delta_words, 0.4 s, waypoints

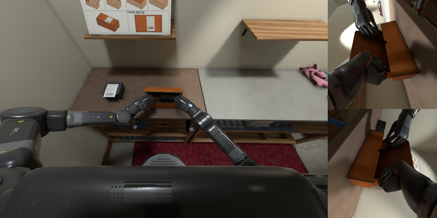R 106 548 415, 9 36 93, -97 -19 17, 0, tips 15 41 123, 20 54 125, 4 56 125, -13 57 123, -27 55 110. L -102 551 425, -2 39 92, -97 21 -11, 0, tips 14 -33 124, 21 -46 124, 2 -48 125, -13 -50 122, -28 -50 109. Base. Head 0 58. Camera 1410, 0 86 52, 100 0 0

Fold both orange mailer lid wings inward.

R right 5 down 6 away 2 tipnear 3 cw 1 tipleft 1 open 1t500499500i500502500m500502500r500501500l499501500 L left 3 down 4 tipnear 1 tipright 1t506483494i500503498m502508496r500503499l499502499
